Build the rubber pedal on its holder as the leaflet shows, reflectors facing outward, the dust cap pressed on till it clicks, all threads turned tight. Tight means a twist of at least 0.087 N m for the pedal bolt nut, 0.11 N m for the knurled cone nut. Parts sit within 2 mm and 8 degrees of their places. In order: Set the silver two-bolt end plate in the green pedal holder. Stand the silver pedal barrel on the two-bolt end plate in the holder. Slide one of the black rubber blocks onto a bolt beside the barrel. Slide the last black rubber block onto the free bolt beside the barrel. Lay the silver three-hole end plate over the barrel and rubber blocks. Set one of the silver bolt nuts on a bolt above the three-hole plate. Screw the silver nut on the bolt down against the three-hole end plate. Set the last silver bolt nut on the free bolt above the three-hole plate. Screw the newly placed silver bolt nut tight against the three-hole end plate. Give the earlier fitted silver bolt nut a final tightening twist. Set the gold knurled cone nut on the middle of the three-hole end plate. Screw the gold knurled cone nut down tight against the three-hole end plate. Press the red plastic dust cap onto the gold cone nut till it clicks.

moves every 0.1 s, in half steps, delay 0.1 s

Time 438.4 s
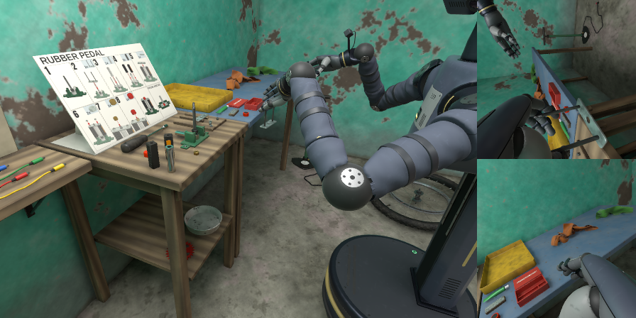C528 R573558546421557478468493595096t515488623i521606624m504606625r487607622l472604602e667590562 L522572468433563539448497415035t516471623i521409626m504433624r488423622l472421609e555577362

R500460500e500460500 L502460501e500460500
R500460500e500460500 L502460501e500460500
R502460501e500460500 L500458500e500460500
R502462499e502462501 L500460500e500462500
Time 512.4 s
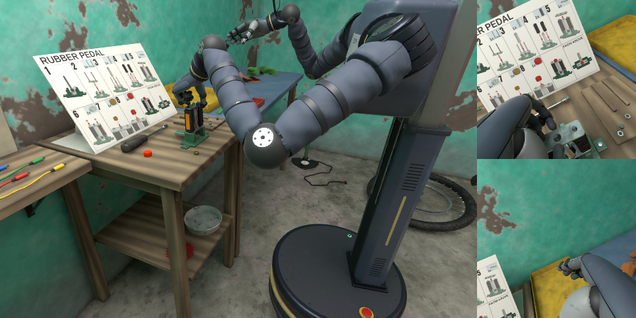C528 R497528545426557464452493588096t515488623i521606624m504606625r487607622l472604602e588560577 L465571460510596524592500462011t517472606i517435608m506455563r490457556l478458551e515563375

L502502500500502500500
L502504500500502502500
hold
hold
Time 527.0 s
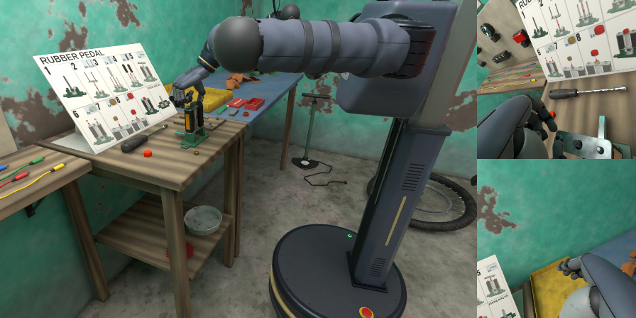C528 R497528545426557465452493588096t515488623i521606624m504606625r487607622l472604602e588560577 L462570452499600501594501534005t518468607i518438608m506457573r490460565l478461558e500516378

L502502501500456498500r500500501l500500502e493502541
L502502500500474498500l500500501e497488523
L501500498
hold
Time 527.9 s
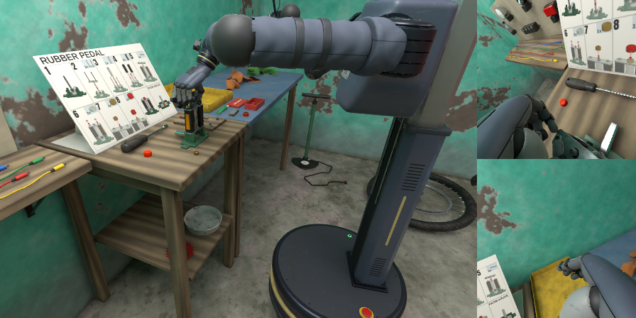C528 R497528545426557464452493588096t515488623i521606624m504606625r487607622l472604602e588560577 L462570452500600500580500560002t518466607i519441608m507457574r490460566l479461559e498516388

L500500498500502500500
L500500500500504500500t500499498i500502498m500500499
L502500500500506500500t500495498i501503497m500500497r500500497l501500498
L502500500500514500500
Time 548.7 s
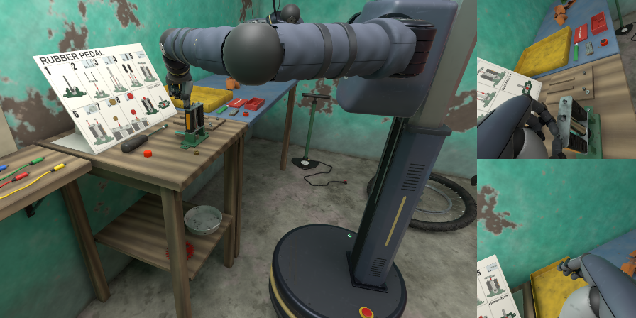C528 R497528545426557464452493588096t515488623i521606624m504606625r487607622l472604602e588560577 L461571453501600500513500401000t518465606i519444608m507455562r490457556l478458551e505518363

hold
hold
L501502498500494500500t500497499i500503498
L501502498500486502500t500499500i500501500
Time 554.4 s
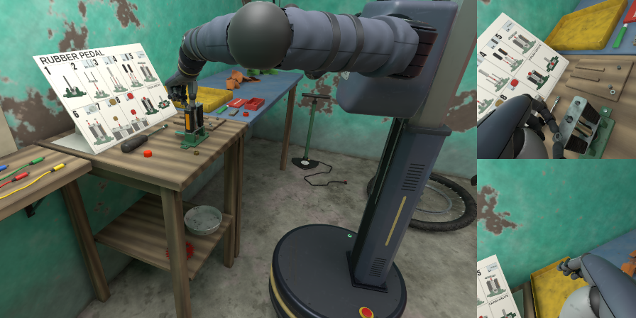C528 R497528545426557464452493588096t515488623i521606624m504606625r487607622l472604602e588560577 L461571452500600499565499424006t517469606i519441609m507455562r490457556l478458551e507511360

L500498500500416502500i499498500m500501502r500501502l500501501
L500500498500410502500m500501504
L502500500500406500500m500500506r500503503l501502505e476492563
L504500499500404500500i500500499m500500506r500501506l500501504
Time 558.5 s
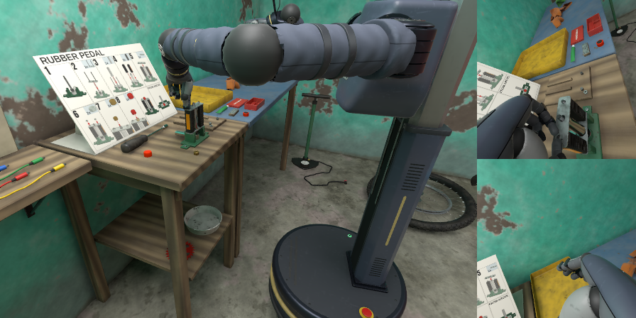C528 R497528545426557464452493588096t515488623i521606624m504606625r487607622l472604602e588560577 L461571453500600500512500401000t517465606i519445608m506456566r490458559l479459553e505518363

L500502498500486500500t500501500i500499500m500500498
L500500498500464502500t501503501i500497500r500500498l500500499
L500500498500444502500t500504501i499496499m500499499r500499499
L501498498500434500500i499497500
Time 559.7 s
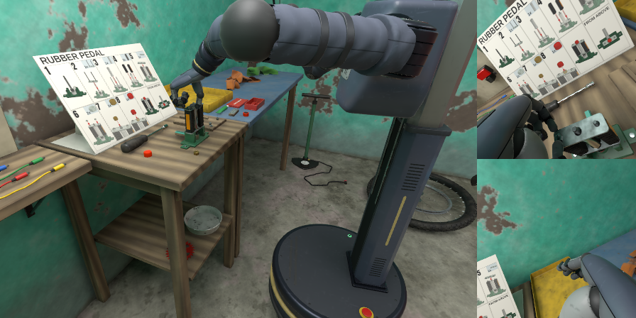C528 R497528545426557465452493588096t515488623i521606624m504606625r487607622l472604602e588560577 L462571452500600500599500488005t517468606i518438608m506457573r490460563l479461558e503510369

L504502499498416499500m500500501
L502502500498430499500r500500502
L502502500498452499500r500499501
L502502500500472498500
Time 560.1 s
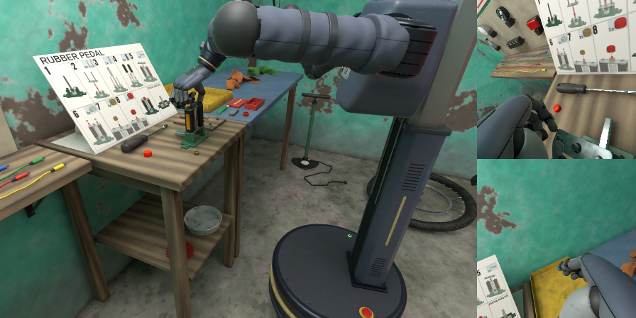C528 R497528545426557464452493588096t515488623i521606624m504606625r487607622l472604602e588560577 L462571452499600500587500549005t517468606i518438608m506457574r490460565l478461559e499511385

L502502500500486500500
Lt501499501
hold
hold
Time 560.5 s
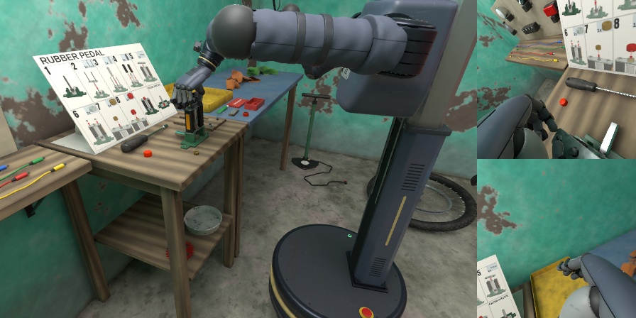C528 R497528545426557464452493588096t515488623i521606624m504606625r487607622l472604602e588560577 L463571452499600500580501560005t517468606i518438608m506457574r490460566l478461560e498512388

Li500501500
Lt500501500i500505500
L498500500500502498500
Li501505500
L500500500500502500500i501505500
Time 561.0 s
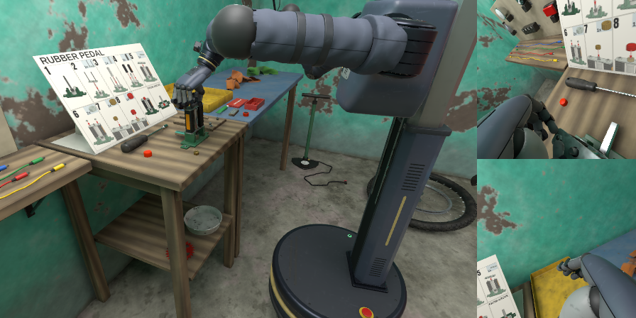C528 R497528545426557464452493588096t515488623i521606624m504606625r487607622l472604602e588560577 L462571452500600500580500559003t518468607i518442608m506457574r490460566l478461560e498512388

Li501505500e501494496
L500502500500504500500t500499499i500500499
L500502500500506500500t500496498i500502498m500500499r500500499l501500499
L500500500500514500500t500494497i500503497m500500497r500500497l501500497
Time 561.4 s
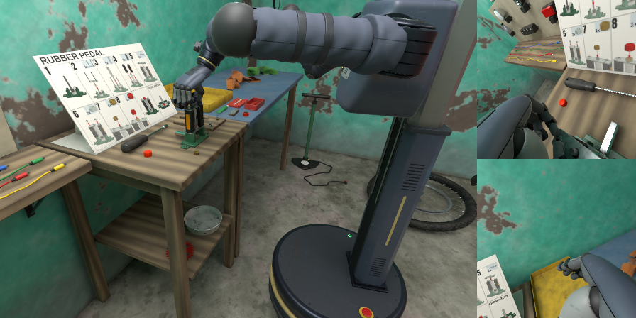C528 R497528545426557464452493588096t515488623i521606624m504606625r487607622l472604602e588560577 L462571452500600500582500558002t518468607i519446608m506457574r490460566l478461560e498511388

L498500500500538500500t500495498
L496500499500566500500i501505498m500500497r500500497l501500497e511492442
L498500499500590500500t500497499i501505498m500500497r500500497
L498500500501606498500m500500497l500500498e525496409
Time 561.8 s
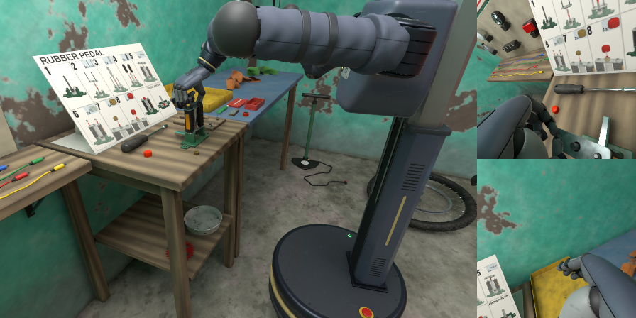C528 R497528545426557464452493588096t515488623i521606624m504606625r487607622l472604602e588560577 L462571452500600499595500532000t518466606i519445607m506457571r490460563l479461556e499510381

L498502500501606498500m500500497r500500497l500500498
L498502500502600500500m500500497l500499498e526494436
L499502502502590501500m500500497r499499497l500499498
L499500502502580501500
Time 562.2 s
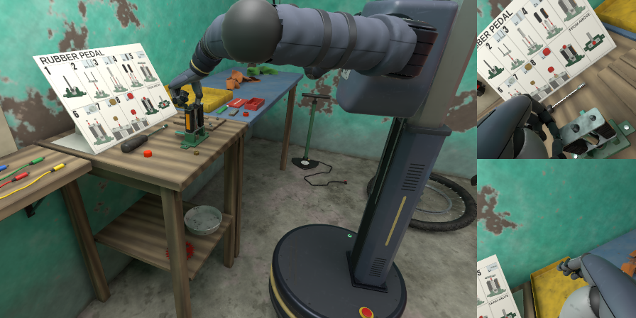C528 R497528545426557464452493588096t515488623i521606624m504606625r487607622l472604602e588560577 L461571452501600499590499456000t518466606i519445608m507457567r491460559l479461554e505509364

L499500502502574500500m500499497l500499498
L499502502502572500500
L499500502500572500500r500499499l500499499
L500500502500568500500
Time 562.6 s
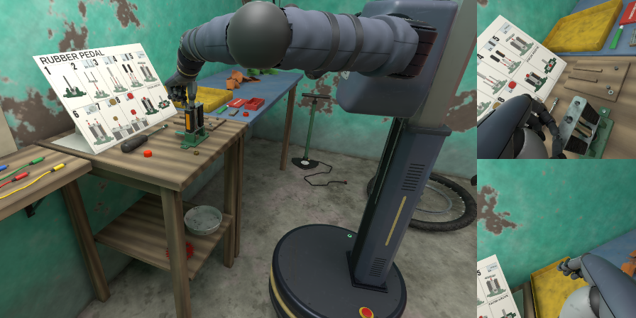C528 R497528545426557464452493588096t515488623i521606624m504606625r487607622l472604602e588560577 L461571453500600500551499414000t518466606i519445608m507456563r490459557l478459551e506512360

L500500502502552500500
L502500500500532500500r500498499l500499500
L502500500500516502500t500498499
Lt500499500i501503498m500500501r500500501l501500501
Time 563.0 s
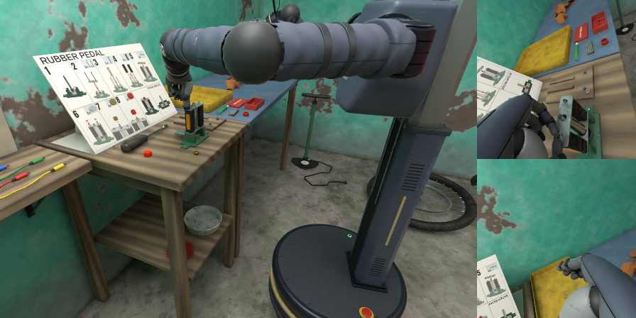C528 R497528545426557464452493588096t515488623i521606624m504606625r487607622l472604602e588560577 L461571453501600499514499401000t518465606i519445608m507456563r490458556l478459551e505517363

Lt499500500m500500503r500501503l501501502
Ll501501503
Lm500500503r500501502
L502500500500498500500t501500500i500501500m500500501r500501500l500501500
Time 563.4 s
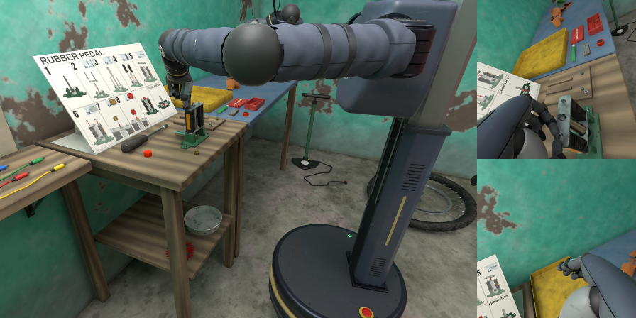C528 R497528545426557464452493588096t515488623i521606624m504606625r487607622l472604602e588560577 L461571453500600500512500401000t517466606i519445608m507456566r490458559l479459553e505518363

L502500500500494500500t501500500i500500501m500500498r500500498l500500498
L500500498500478500500t501502500i500498500
L500500498498454500500t500503500i500497500r500499499l500499499
L501500498498438500500t500504501i500496499
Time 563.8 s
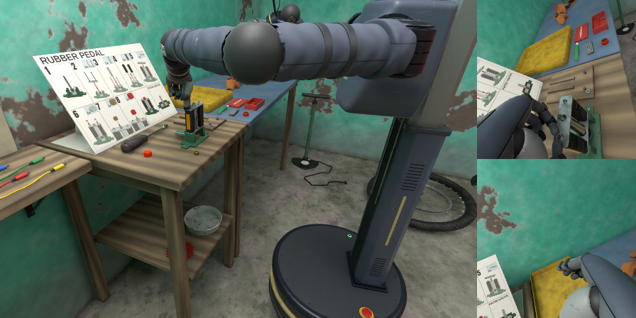C528 R497528545426557464452493588096t515488623i521606624m504606625r487607622l472604602e588560577 L461571453500600500524500403002t518467606i519444608m507456565r490458557l478459552e506515361

L501500496500432500500t500502500i500497500
L501498498502428500500t500499499
L500498498500422500500t500498499i499497500m500501503r500500502l500500502
L500498500500418500500t500498500m500500506r500501504l500500503
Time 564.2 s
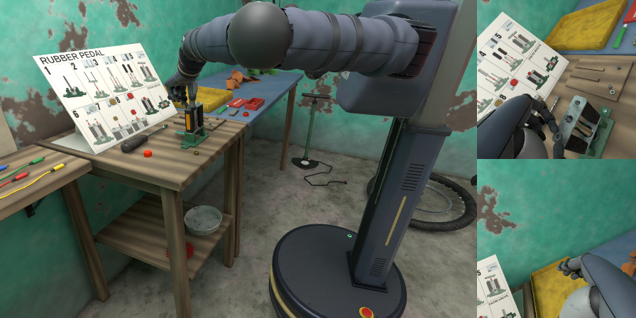C528 R497528545426557464452493588096t515488623i521606624m504606625r487607622l472604602e588560577 L461571452500600499565499424006t517469606i519441608m507456564r490458557l478459552e507511360

L502500500500414500500m500500506l501502505
L501500498500408500500m500500506r499500504l501502504
L501500498498404500500
L502500500498404500500r500500502l500500502
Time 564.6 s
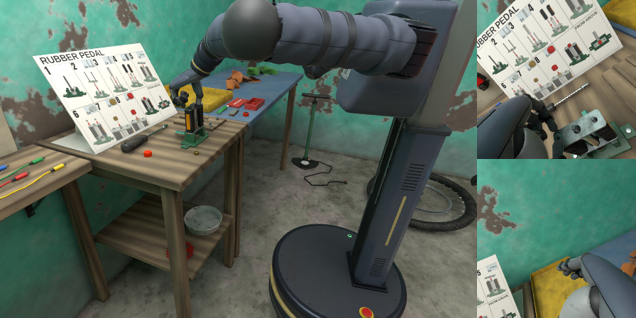C528 R497528545426557464452493588096t515488623i521606624m504606625r487607622l472604602e588560577 L462571452501600500598500479005t517468606i518438608m507456571r490459562l479461557e503510368

L502502501498412500500r500500502e480500577
L504502501498422499500
L504502499498440499500r500501501
L502504500498462499500
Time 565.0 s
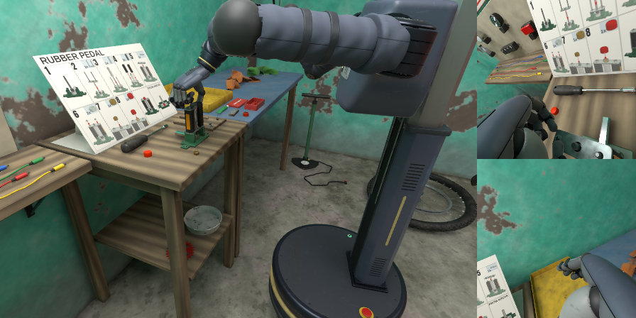C528 R497528545426557464452493588096t515488623i521606624m504606625r487607622l472604602e588560577 L462571452500600500590500543005t517468606i518438608m507456573r490459565l478461559e499510384

L502502500500480498500r500501501
L502500500500492500500
hold
hold
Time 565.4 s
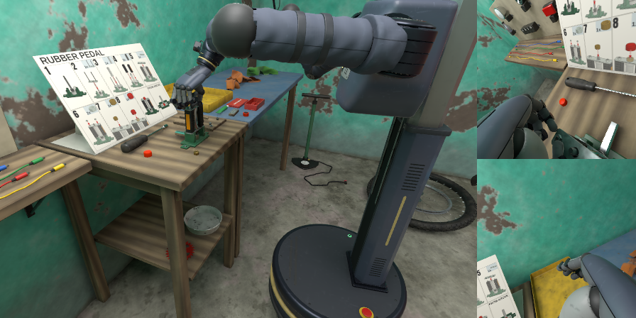C528 R497528545426557464452493588096t515488623i521606624m504606625r487607622l472604602e588560577 L462571452500600500580500560005t517468606i518438608m507456573r490460566l478461559e498512388

Li500505500m500500501l500500501
hold
L500500500500502498500i500505500
Li500505500
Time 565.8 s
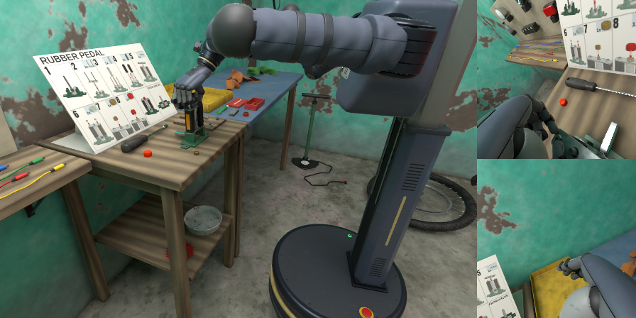C528 R497528545426557464452493588096t515488623i521606624m504606625r487607622l472604602e588560577 L462571452500600500580500559003t517468606i518443608m507457574r490460566l478461560e498512388

L500502498500502500500
Lt500499500i500500499
L500502500500506500500t500496499i500501499m500500499r500500499l501500499
L498502500500514500500t501495498i501503498m500500497r500500497l501500497
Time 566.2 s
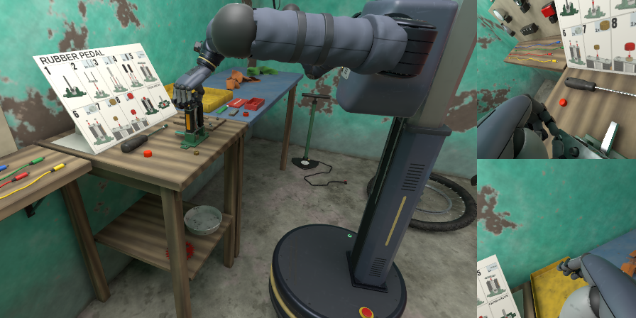C528 R497528545426557464452493588096t515488623i521606624m504606625r487607622l472604602e588560577 L462571452500600500581500558001t517467607i519445607m507456574r490460566l478461560e498512388

L498500500500538500500e505490470
L498500500500566500500t501496498i501504498m500500497r500500497l501500497
L496500499501592498500t500497499m500500497r500500497e518492422
L496502501501606498500i500504498m500500497l500500498
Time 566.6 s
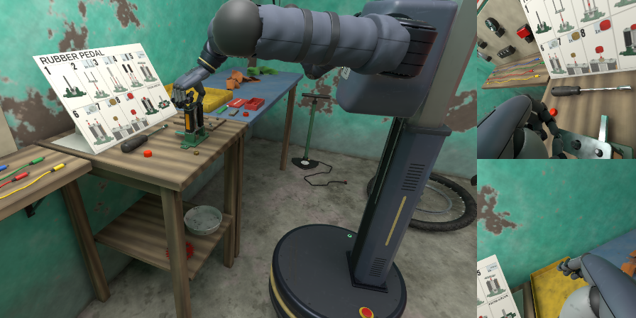C528 R497528545426557464452493588096t515488623i521606624m504606625r487607622l472604602e588560577 L462571452500600499597500524000t518465606i519445607m507456570r490460562l479461556e499510381

L498500500502604500500m500500497r500500497l500500498
L499502502502600500500m500500497l500500498e524496439
L499502502502590500500t500496499i501505498m500500497r500499497l500499498
L499500502502578501500m500500497l500499498e515500468
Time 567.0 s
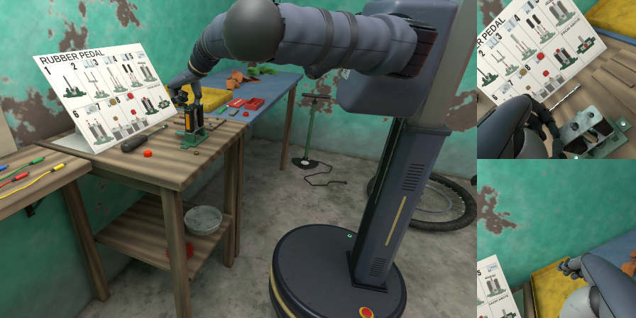C528 R497528545426557464452493588096t515488623i521606624m504606625r487607622l472604602e588560577 L461571452501600499586499448000t518465606i519445607m507456566r490460559l479460554e505510365

L499502502502572500500
L499502502502572500500m500499498r500499499l500499499
L499502502502572500500
L500502502500568500500
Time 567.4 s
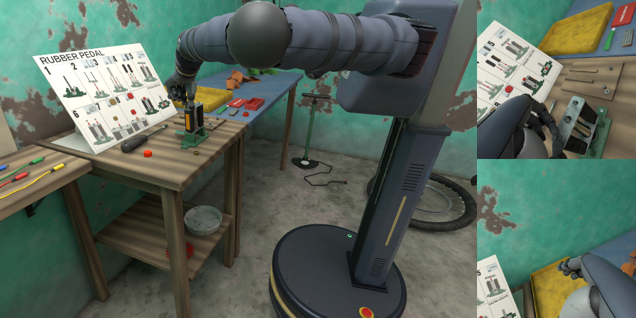C528 R497528545426557464452493588096t515488623i521606624m504606625r487607622l472604602e588560577 L461571453500600499545499411000t518465606i519445608m507456563r490459557l478459552e506511360

L500502500500552500500t499497498r500499499l500499499
L500502500500534500500
L500502500500516500500
hold
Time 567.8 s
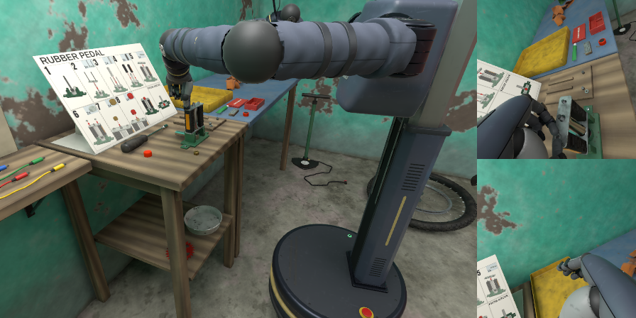C528 R497528545426557464452493588096t515488623i521606624m504606625r487607622l472604602e588560577 L461571453500600500512500401000t518465606i519445608m507455563r490458556l478458551e505517363

hold
L500502498500496500500t500498499i501503498r500499500
L500502498500488500500t500499500i500501500r500499500
L501500498500466500500t500501500i500499500r500501500
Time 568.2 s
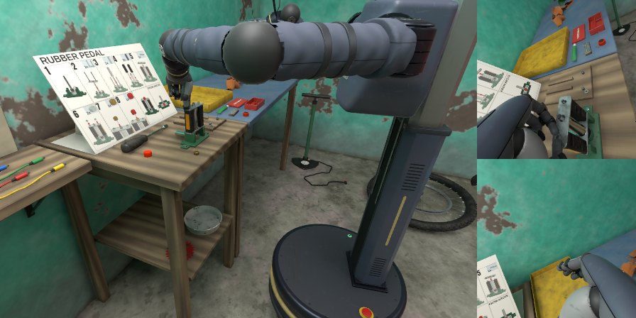C528 R497528545426557464452493588096t515488623i521606624m504606625r487607622l472604602e588560577 L461571453500600500514500401000t518465606i519445608m507455563r490457556l478458551e505517363

L501500498500446500500t500503501i499498500r500501500
L499500496500434500500t500504500i499496500
L499500496500430500500e503478497
L501500498500428500500t500500499i500498500
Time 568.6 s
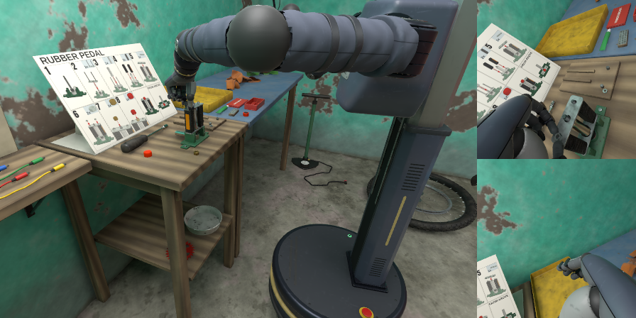C528 R497528545426557464452493588096t515488623i521606624m504606625r487607622l472604602e588560577 L461571452500600499553499415005t518469606i518442608m507455563r490458556l478458551e506512360

L502498500500424500500
L500498500500418500500
L501500498498410500500t500499500i500498500m500501504r500501502l500501501
L502500500498406500500t500499501m500500506r500501506l501503503
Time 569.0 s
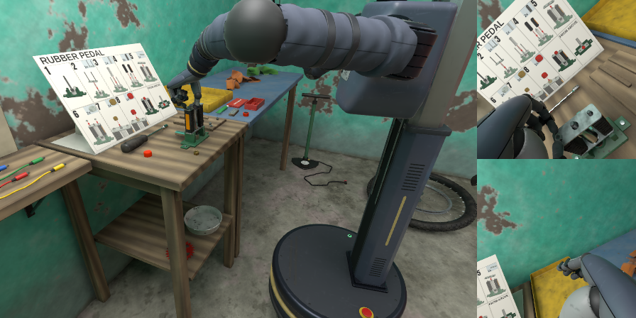C528 R497528545426557465452493588096t515488623i521606624m504606625r487607622l472604602e588560577 L461571452501600500592499460005t518468605i518440608m507455563r490458556l478458551e505510363

L502500500500404500500m500500506l501502506
L502502500500406500500m499500506l501501504e477498582
L504502501498416500500m499501505r500500502
L504500501498428499500r500500502l500500502
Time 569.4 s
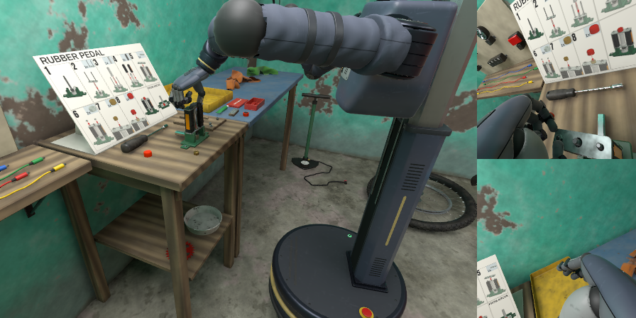C528 R497528545426557465452493588096t515488623i521606624m504606625r487607622l472604602e588560577 L462571452500600501596500529005t518468606i518439608m506456572r490459562l479460556e500510378

L504502501498450499500m500500501
L502502500498470499500r500500502l500500502
L500502498500484498500
hold
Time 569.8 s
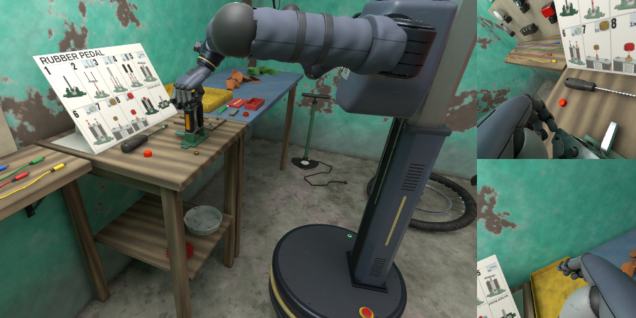C528 R497528545426557464452493588096t515488623i521606624m504606625r487607622l472604602e588560577 L462571452500600499580500559005t518468606i518439608m506457573r490459565l478460558e498511388

L500500500500500500500
Li499500501
Li500504501m500500501r500501501l500501501
L502502500500502500500i500505500
L502502500i501505500
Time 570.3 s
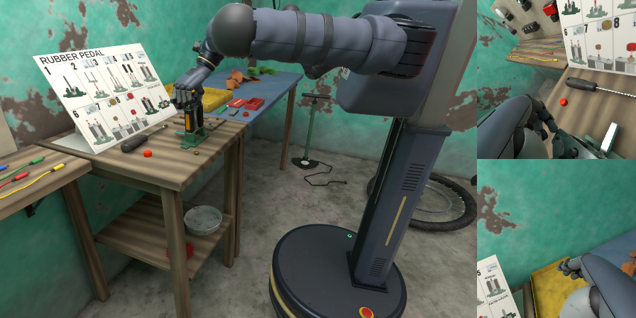C528 R497528545426557464452493588096t515488623i521606624m504606625r487607622l472604602e588560577 L462571452500600500580500560004t518468606i518441608m506457574r491460566l478461559e498512389

L500502500500502500500i501505500
L500500500500502500500i501505500
L500502500500502500500t500499500i500500499
L500502502500504500500t500496498i500501498m500500499r500499499l501499499
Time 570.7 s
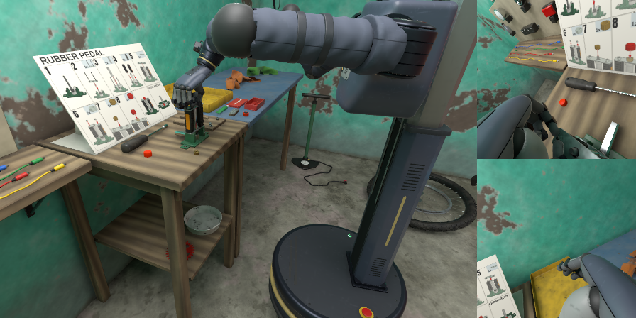C528 R497528545426557464452493588096t515488623i521606624m504606625r487607622l472604602e588560577 L462571452500600500581500559001t518468607i519446608m506457574r491460566l478461559e498512388

L500502500500506500500t500495498i500503498m500500497r500500497l501499497
L500500500500514500500e502494489
L498500500500538500500i501505499m500500497r500500497l501500497
L496502499500566500500t500496498i501505498m500500497r500500497e511486444
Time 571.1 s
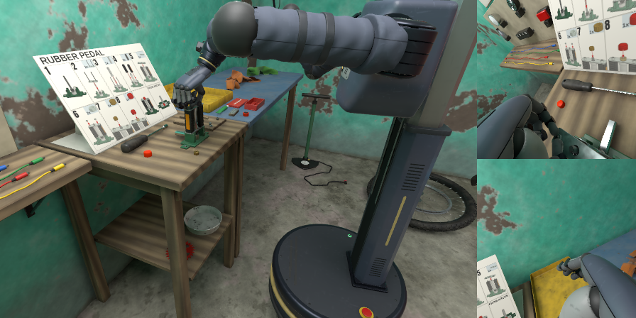C528 R497528545426557464452493588096t515488623i521606624m504606625r487607622l472604602e588560577 L462571452500600500586500550000t518466606i519445608m506457571r491460563l479460557e498511387

L498502499500590498500m500500497l500500498
L498502500500606498500m500500497r499500497l500500498
L496502501502606500500e528504413
L498502500502600500500m500500497r500499497l500499498e527494432
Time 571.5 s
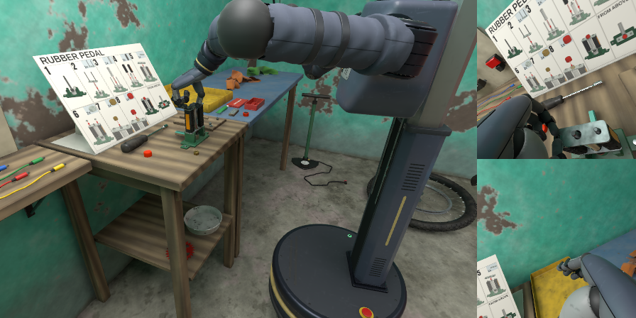C528 R497528545426557464452493588096t515488623i521606624m504606625r487607622l472604602e588560577 L462571452500600499598499483000t518465606i519445608m506456567r490460560l479460554e502510372

L499502502500590500500
L499502502502580500500m500500497r500499498l500499498
L499502502502574500500e508508482
L498502500502572500500
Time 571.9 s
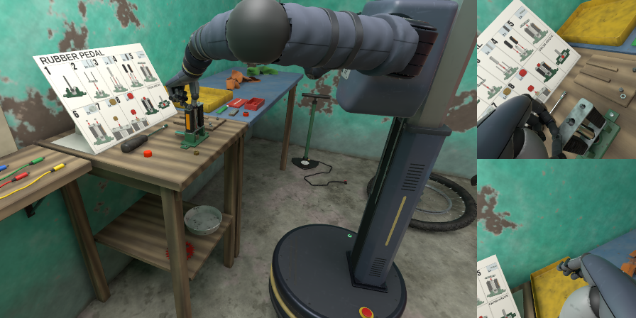C528 R497528545426557464452493588096t515488623i521606624m504606625r487607622l472604602e588560577 L461571453500600499567499426000t518465606i519445608m506456564r490459557l479459552e506510361

L500502502500572500500m500499499r500499499l500499499
L500502502500568500500
L500502500502552500500
L500502500502532500500r499498499
